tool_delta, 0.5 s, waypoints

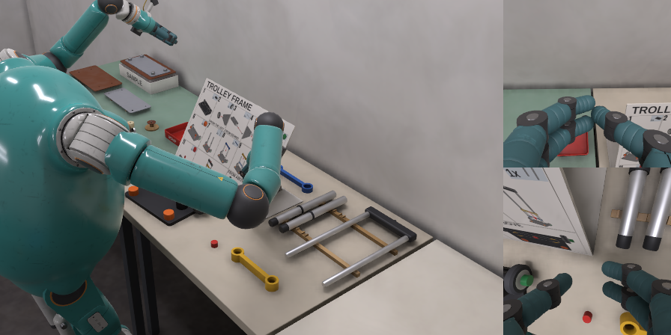R 8 948 1432, -13 97 21, 73 24 -64, 30, tips 0 -24 146, 12 23 146, -12 23 146. L -252 684 1899, 65 63 42, 55 -1 -84, 0, tips 0 13 144, 12 0 145, -12 0 145. Base. Camera 1823, 0 52 86, 100 1 0

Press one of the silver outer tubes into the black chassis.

R500499500500500498501t500500500i500500501m500500501 L500499500t500489494i500509495m500509495 B526451500
